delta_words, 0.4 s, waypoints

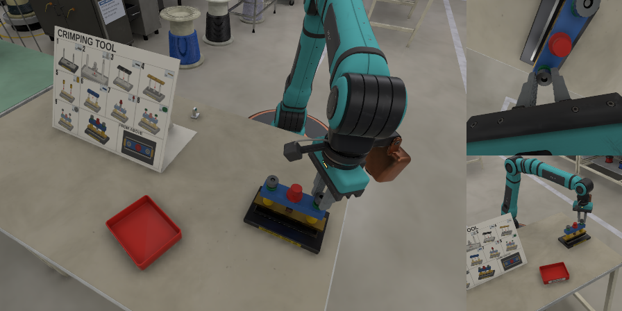R 189 437 302, 0 100 0, -24 0 97, 24. Base. Camera 564, 2 73 69, 100 -3 0

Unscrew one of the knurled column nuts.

R right 1 ccw 53 close 24 B500500500
